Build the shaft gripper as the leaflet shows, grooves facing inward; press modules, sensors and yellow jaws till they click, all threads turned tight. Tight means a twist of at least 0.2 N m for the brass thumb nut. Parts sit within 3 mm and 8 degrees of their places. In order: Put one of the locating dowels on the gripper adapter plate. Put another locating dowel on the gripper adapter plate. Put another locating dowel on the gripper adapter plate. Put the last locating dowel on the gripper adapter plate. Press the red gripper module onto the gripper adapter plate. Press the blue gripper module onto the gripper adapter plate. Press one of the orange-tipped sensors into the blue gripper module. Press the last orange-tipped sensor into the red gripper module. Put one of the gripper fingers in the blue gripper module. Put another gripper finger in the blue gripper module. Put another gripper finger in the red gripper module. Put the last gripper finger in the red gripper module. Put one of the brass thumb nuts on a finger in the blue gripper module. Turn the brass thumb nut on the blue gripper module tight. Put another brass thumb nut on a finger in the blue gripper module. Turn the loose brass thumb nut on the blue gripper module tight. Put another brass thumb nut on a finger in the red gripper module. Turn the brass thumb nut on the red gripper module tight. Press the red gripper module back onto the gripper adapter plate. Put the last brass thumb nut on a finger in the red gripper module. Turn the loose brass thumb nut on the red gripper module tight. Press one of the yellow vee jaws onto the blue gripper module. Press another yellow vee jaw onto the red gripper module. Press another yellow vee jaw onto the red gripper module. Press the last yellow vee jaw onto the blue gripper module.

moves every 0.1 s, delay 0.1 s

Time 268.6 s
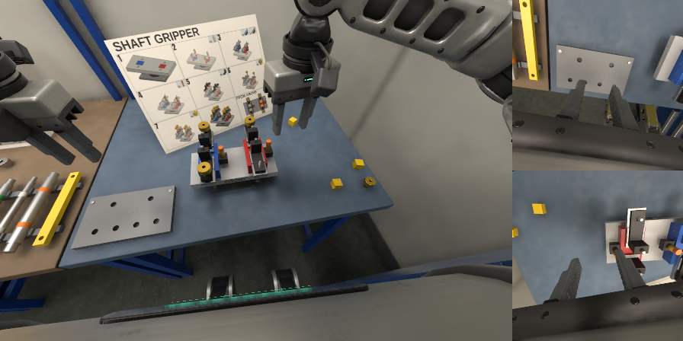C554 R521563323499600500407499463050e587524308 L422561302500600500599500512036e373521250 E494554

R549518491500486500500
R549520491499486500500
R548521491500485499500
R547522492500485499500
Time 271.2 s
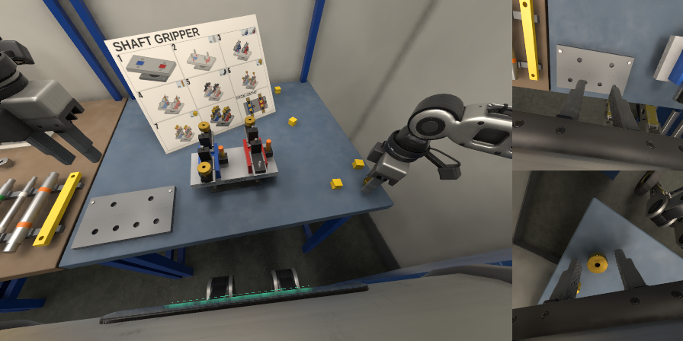C554 R577602313500600500443500418039e626532263 L422561302500600500599500512036e373521251 E494554

R500500500500500500462
hold
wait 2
R495489500500493500500
R489477500500485500500
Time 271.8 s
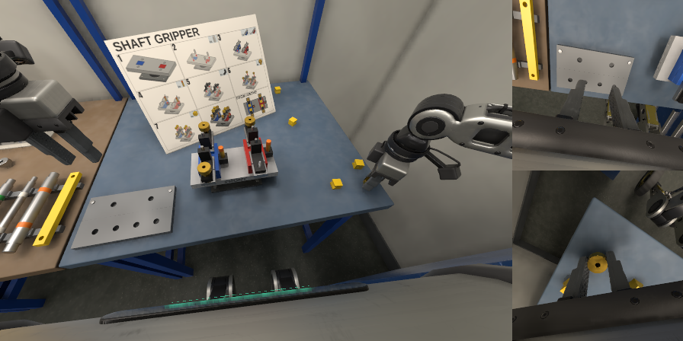C554 R576602313500600500444500417026e626532263 L422561302500600500599500512036e373521250 E494554

R478473499500473500500
R470474498500461500500e492500521
R465477499500455500500e489500527
R464479498500453500500e486499530
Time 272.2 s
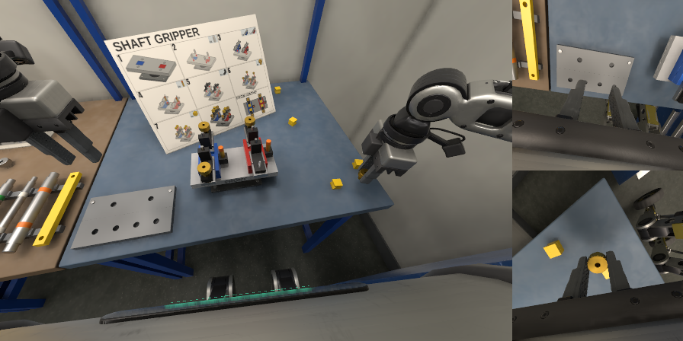C554 R566591313500600500487500401026e624532268 L422561302500600500599500512036e373521250 E494554

R464481498500452500500e484500531
R464482498500452500500e481500532
R463483498500452500500e480498532
R463483498500453500500e477497532
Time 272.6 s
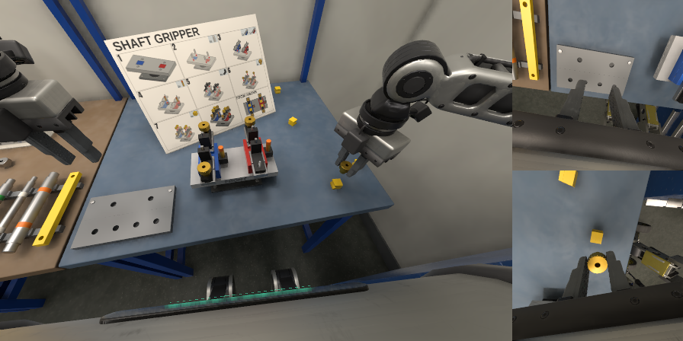C554 R550582312500600500555500416026e617532281 L422561302500600500599500512036e373521251 E494554

R464484498500453500500e474496531
R464484498500452501500
R464485498500452501500
R464485498500453500500
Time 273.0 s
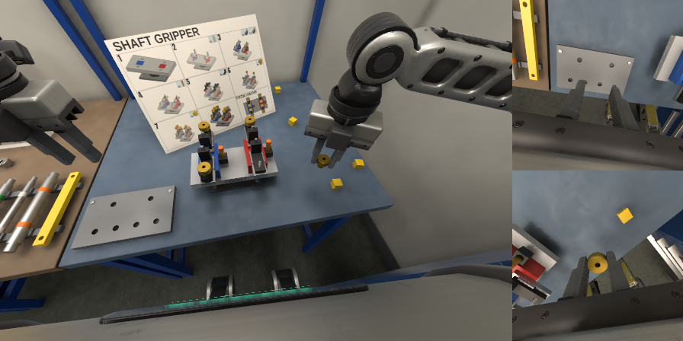C554 R533575311500600500598500482026e603530297 L422561302500600500599500512036e373521251 E494554

R463486498500453500500
R463486498500452500500
R464487498500452501500e465492520
R465489498500453501500e466492516
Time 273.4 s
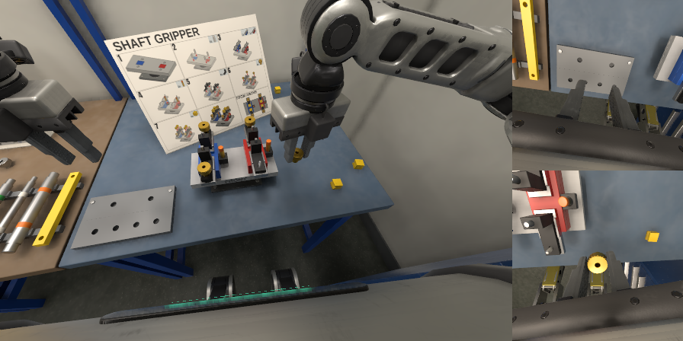C554 R517568310500600500586500550026e588527308 L422561302500600500599500512036e373521251 E494554

R466492498500456500500
R469495498500460500500
R476501499500468501500
R484506499500478501500
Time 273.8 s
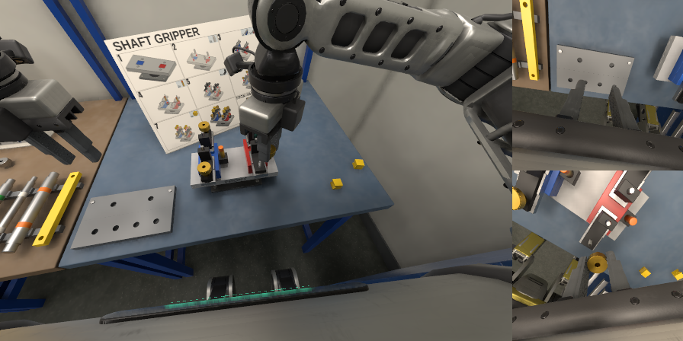C554 R504567310500600500544500590026e575526313 L422561302500600500599500512036e373521251 E494554

R492506500500489500500
R497502500500496500500
hold
hold
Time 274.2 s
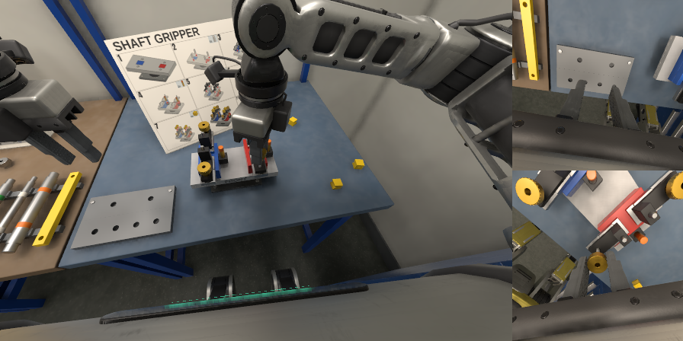C554 R502568309500600500534500594026e572527313 L422561302500600500599500512036e373521251 E494554

R501500500
R501501501501500501500
R501502501
R501503500
R500505500
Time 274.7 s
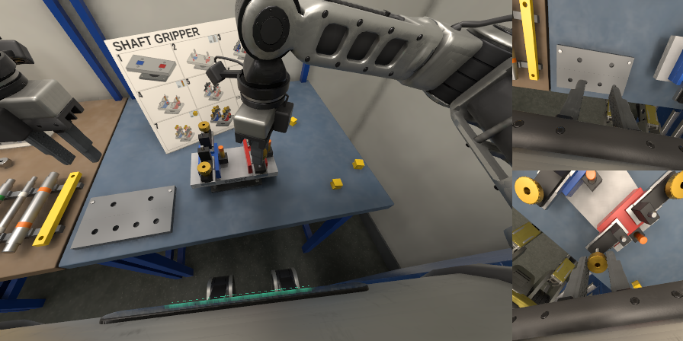C554 R502569310499600500534500594026e573528313 L422561302500600500599500512036e373521251 E494554

R500505500
R500505500
R500505500
R500505500
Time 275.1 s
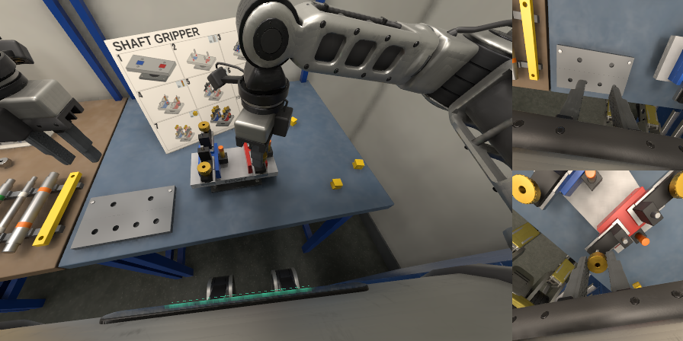C554 R502571310499600500534500594026e573529313 L422561302500600500599500512036e373521251 E494554

R500505500
R500505500
R500505500
R501505500
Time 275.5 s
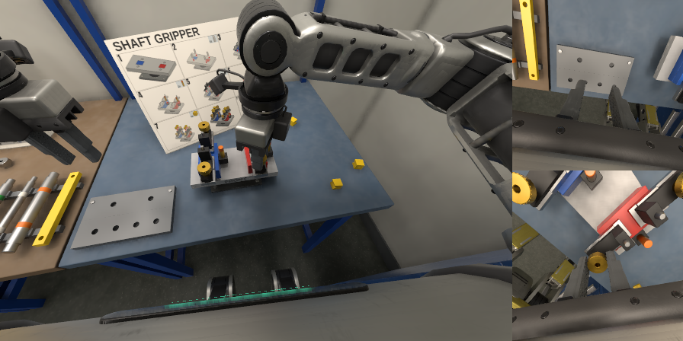C554 R502573310499600500534500594026e574530313 L422561302500600500599500512036e373521251 E494554

R500500500
hold
hold
hold
hold
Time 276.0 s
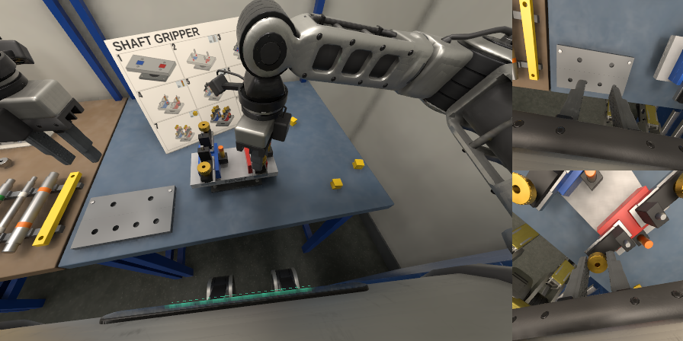C554 R502573310499600500534500594026e574530313 L422561302500600500599500512036e373521251 E494554

hold
R501500500
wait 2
R501500500500525500500
R501501500500549500500
R501501500499558500500
R501501500499559501500
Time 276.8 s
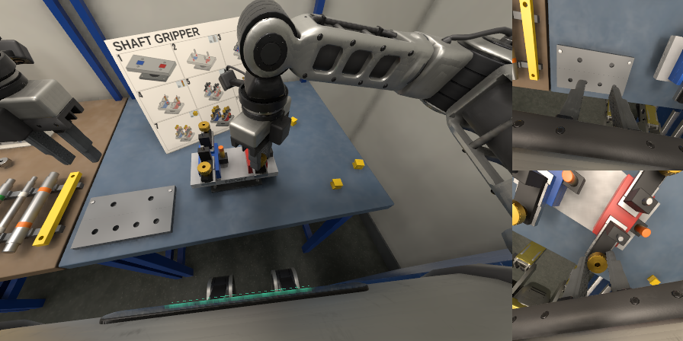C554 R502573310499600501572500570026e574531313 L422561302500600500599500512036e373521251 E494554

R501501500499560501500
R501501500499560500500e501498500
R501501500499559500500
R501501500499559500500
